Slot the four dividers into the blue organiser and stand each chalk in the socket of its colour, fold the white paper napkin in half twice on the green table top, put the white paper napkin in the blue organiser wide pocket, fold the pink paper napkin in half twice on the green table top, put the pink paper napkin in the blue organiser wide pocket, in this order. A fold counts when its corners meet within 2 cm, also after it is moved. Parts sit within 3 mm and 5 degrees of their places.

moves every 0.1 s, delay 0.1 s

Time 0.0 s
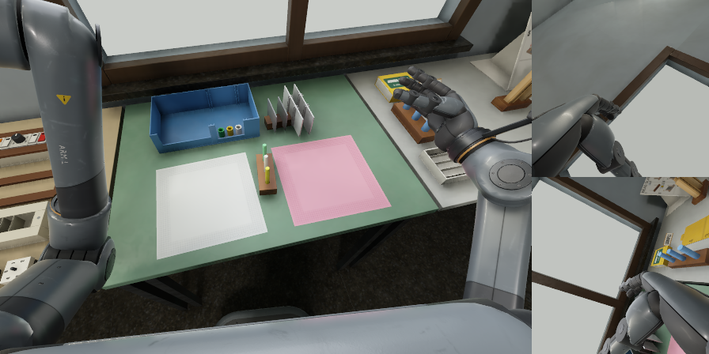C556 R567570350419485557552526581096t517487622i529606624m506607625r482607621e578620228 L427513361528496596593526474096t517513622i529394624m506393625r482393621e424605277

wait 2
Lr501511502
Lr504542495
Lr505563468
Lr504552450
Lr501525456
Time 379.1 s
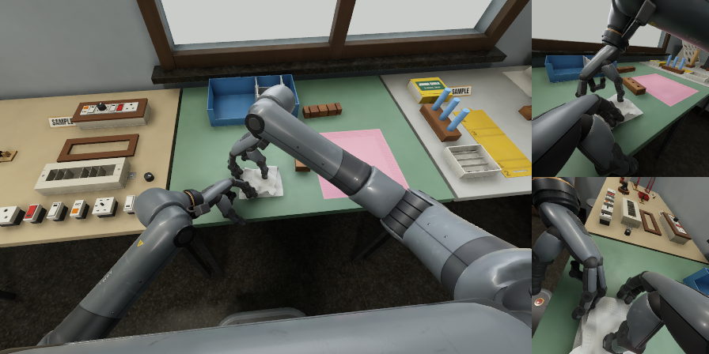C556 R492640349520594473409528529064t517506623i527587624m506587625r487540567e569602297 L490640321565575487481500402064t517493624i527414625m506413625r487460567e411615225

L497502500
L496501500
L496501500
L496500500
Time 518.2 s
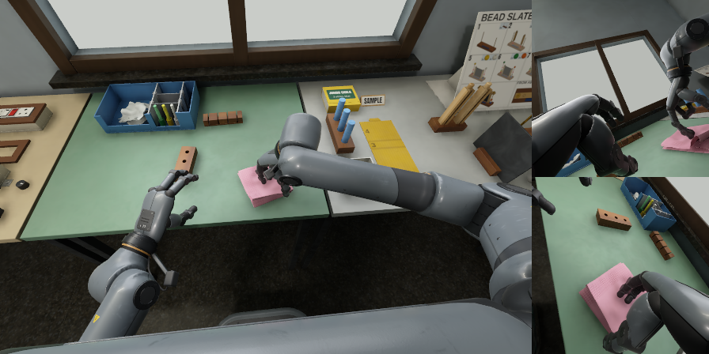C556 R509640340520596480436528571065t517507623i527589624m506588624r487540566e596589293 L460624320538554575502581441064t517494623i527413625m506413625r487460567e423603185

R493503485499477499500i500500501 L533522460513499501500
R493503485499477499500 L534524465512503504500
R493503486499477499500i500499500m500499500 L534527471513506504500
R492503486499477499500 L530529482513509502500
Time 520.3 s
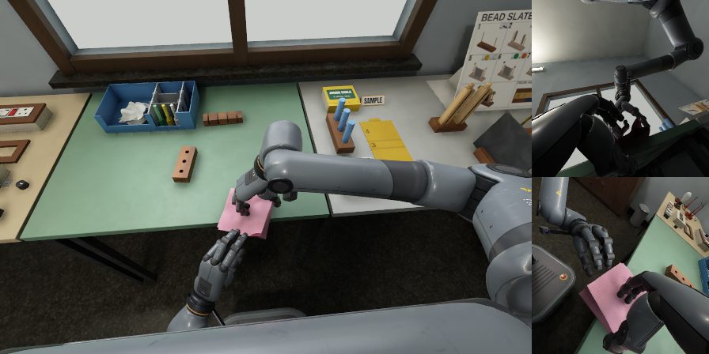C556 R500640324529596502405530496065t517507623i527589624m506588624r487540566e593585299 L487646299550519584498598480064t517494623i527413625m506413625r487460567e416610200

R502479501500500501500i500499500m500499500
R504472504500502504500i500497500
R513471510501505511500
R523475515502508518500e539486473
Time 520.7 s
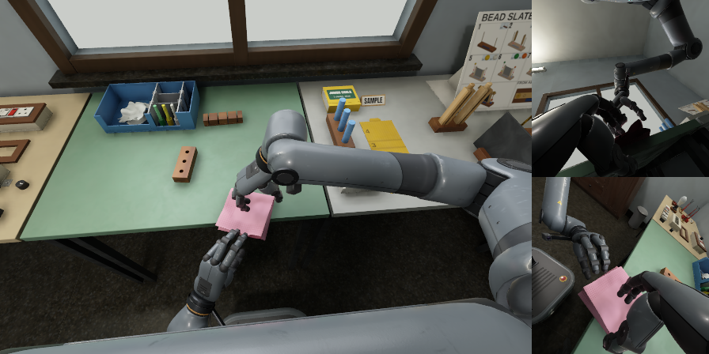C556 R501632325527596502404527497065t517507623i527589624m506588625r487540566e595582299 L487646299550519584498598480064t517494623i527413625m506413625r487460567e416610200

R528482519502510521500
R529488520502511522500
R527491519502510522500
R526492518503510522500
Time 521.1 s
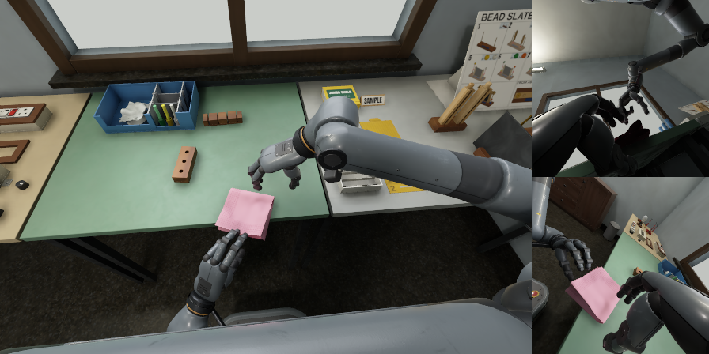C556 R510624332499600503401498510064t517507623i527587624m506587625r487540566e611577286 L486646299550519584497598480064t517494623i527413625m506413625r487460567e416610200

R523493516502509519500
R520494514502508516500
R516495512502506513500
R511497509501504509500
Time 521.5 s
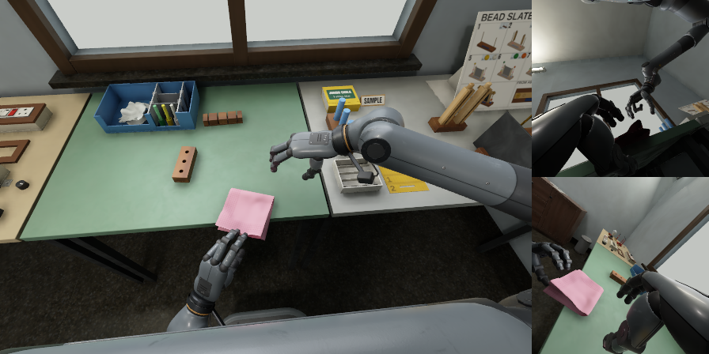C556 R519620339471595509407470522064t517507623i527587624m506587625r487540566e621573272 L487646299550519584498598480064t517494623i527413625m506413625r487460567e416610201

R506499505500503505500
hold
R501500500500500500500
R500500500
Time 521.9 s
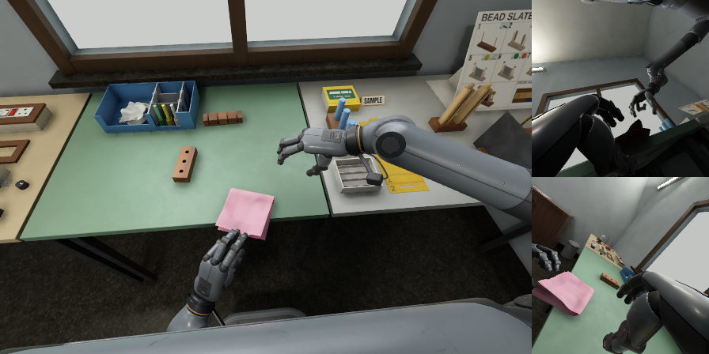C556 R522619342463592511411461526064t517507623i527587624m506587625r487540566e622573269 L487646299550519584498598480064t517494623i527413625m506413625r487460567e416610200

hold
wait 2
L500500514500502500500t500494500i500505500m500506500
L501500527500503500500t500488500i499511500m500511500
L501499529500503500500t500488500i499512500m500512500
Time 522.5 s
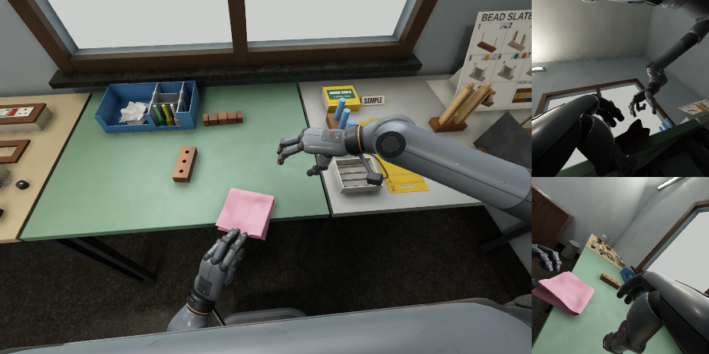C556 R522619342463592511411462526064t517507623i527587624m506587625r487540566e622573269 L487647301551519584497598480062t517493624i527414625m506414625r487460567e416611202

L500500522500503500500t500489500i499512500m500512500
L500499512t500491500i499512500m500512500
L500499504t500491500i499513500m500512500
L500499500t500491500i499513500m500513500
